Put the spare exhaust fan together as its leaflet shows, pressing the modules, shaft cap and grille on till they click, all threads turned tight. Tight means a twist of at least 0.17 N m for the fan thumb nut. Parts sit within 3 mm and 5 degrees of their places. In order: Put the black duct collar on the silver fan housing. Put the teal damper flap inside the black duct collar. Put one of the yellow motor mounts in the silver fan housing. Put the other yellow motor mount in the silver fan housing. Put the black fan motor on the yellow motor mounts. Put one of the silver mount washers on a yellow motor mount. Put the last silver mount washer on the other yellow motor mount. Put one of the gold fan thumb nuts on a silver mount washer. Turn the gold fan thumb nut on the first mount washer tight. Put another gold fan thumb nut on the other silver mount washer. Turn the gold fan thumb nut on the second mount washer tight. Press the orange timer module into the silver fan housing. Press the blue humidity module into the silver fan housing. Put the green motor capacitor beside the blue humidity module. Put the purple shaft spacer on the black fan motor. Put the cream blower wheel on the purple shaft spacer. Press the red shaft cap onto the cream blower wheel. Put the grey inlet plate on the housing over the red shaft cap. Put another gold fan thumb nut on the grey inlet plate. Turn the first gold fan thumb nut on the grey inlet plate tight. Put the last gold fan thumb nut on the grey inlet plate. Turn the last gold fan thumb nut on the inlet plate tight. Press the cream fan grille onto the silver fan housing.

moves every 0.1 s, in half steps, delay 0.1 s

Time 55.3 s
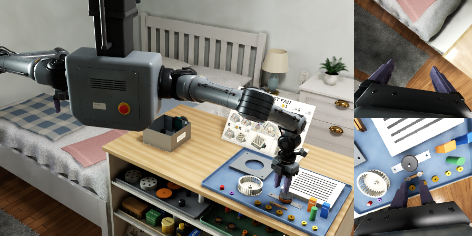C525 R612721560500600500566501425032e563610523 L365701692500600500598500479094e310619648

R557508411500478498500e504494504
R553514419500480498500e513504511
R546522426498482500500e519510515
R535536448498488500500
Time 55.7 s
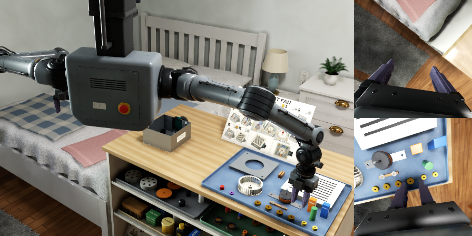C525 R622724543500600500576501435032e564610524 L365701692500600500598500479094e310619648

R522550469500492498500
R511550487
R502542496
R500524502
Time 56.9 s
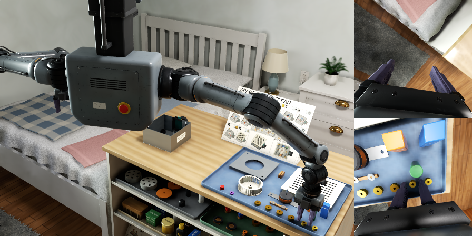C525 R626739537500600500579500439032e570618529 L365701692500600500598500479094e310618648

R500514500
hold
hold
R500500500498500500468
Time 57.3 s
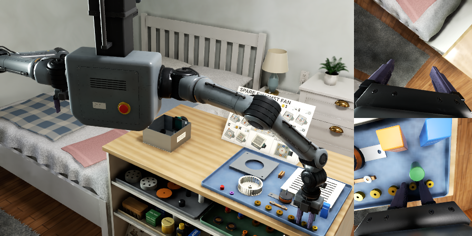C525 R626741537500600500579500439032e571620530 L365701692500600500598500479094e310618648

hold
hold
hold
hold
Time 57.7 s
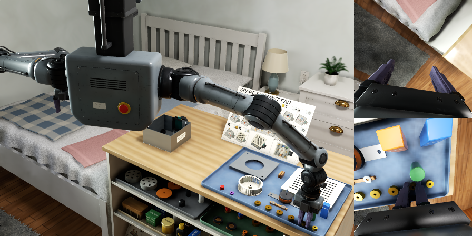C525 R626741537500600499579499439017e571620530 L365701692500600500598500479094e310618648

hold
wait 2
R498476502e491488489
R493452510e483472483
R476454533e481470483
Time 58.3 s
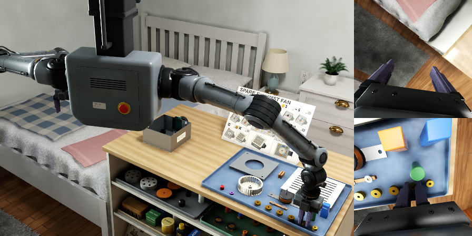C525 R626739537501600499579499439017e570619529 L365701692500600500598500479094e310619648

R456468562502498502500e481476481 Le500498498
R441478579e481484483
R437482587e488488491
R439484589e494494496 Le500496498
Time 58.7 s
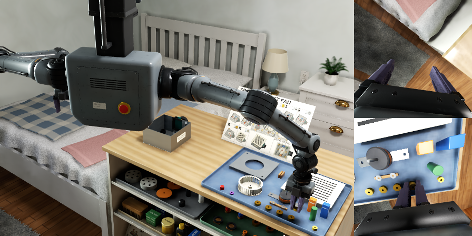C525 R616731551500600500580500440017e565613525 L365701692500600500598500479094e310619648

R439484587e500498500
R437488589e506502504
R439488589500498500500e513510513
R439486587
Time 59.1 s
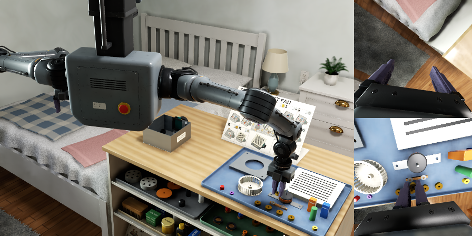C525 R604728569500600500580500440017e565613525 L365701692500600500598500479094e310618648

R439486587
R437488589
R437488589e536518538
R439486589e539522546
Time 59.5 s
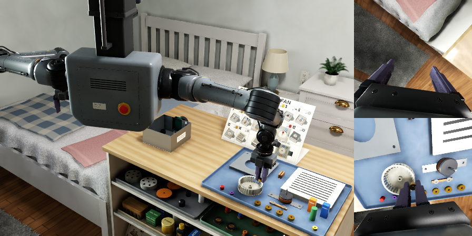C525 R590725588501600500580499440017e571614530 L365701692500600500598500479094e310618648

R439486587500498502500e547514563
R439488587e550516573
R439486589e549518585
R435486586e547516593
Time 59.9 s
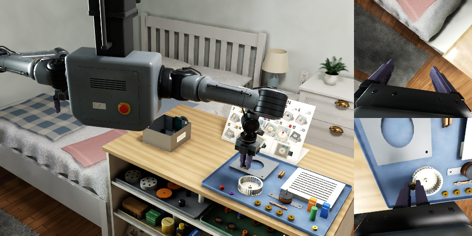C525 R577722607500600500581500441017e581618543 L365701692500600500598500479094e310618648

R433488584
R433486582500498500500
R429486580
R426486576
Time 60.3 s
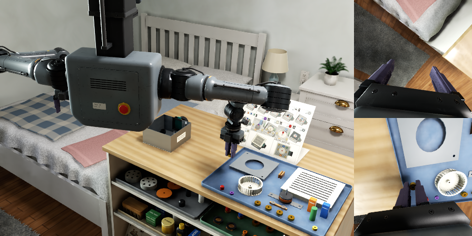C525 R563719626500600499581499441017e590622565 L365701692500600500598500479094e310618648

R424488572
R420488568e501504626
R416486565e489500630
R412486565500498502500e476492633
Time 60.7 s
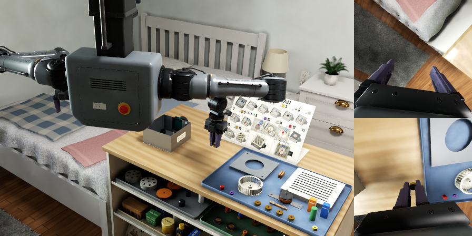C525 R544716644500600499581499442017e592624600 L365701692500600500598500479094e310618648

R410488563e464476634
R410486561e450458633 Le500500498
R413484559e439458623
R413486559500498500500e436474609
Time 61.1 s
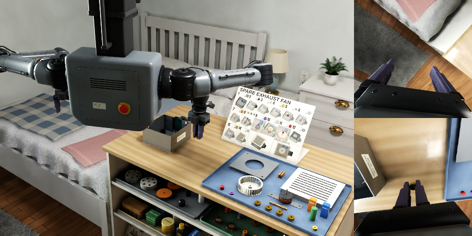C525 R527713657500600499582500442017e586619623 L365701692500600500598500479094e310618648

R411488559e428474600
R411490559e419466594
R412492561
R412496561
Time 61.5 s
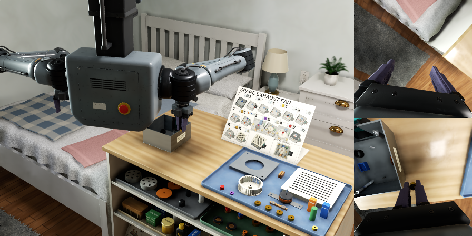C525 R507710670500600499582499443017e569612646 L365701692500600500598500479094e310618648

R413500557
R423510552500498500500
R440524541
R460542526
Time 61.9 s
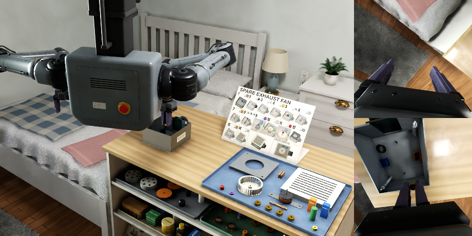C525 R489711683500600499582499443017e552613660 L365701692500600500598500479094e310618648

R479560515e471534516
R492572508e481546509
R498574502e490554503
R500562498
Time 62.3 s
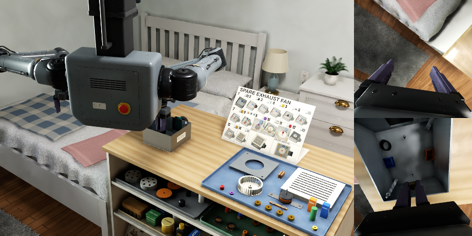C525 R483725687500600499583499444017e543624665 L365701692500600500598500479094e310618648

R502544498
R502522500
hold
hold
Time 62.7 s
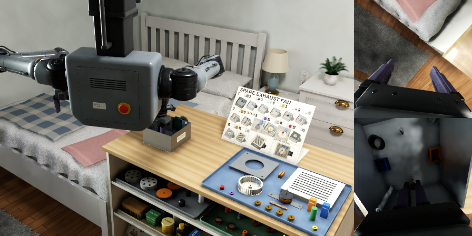C525 R483733687500600499583499444017e543628665 L365701692500600500598500479094e310618648

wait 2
R500500500
R500502500
R500504500
R498506500
R498508500
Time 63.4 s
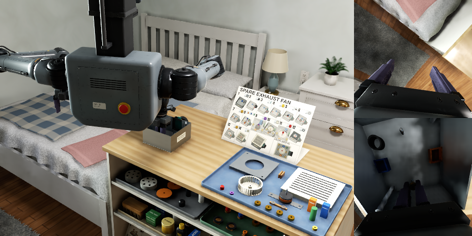C525 R483734687500600499583499444017e542628665 L365701692500600500598500479094e310618648

R498508500
R500508500
R500506500
R500504500
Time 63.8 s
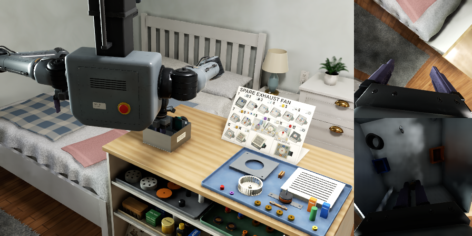C525 R483735687500600499583499444017e542629665 L365701692500600500598500479094e310618648

hold
hold
hold
R500504500
R500510500
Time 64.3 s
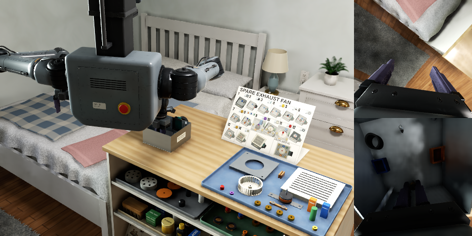C525 R483736687500600499583499444017e542629665 L365701692500600500598500479094e310618648

R500518500
R500522500502500500500
R500520500
R500516500
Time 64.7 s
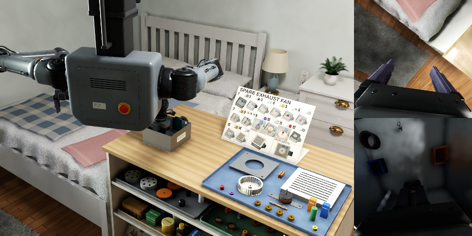C525 R483740687500600500583500444017e541632665 L365701692500600500598500479094e310618648

R500510500
hold
R500502500
hold
hold
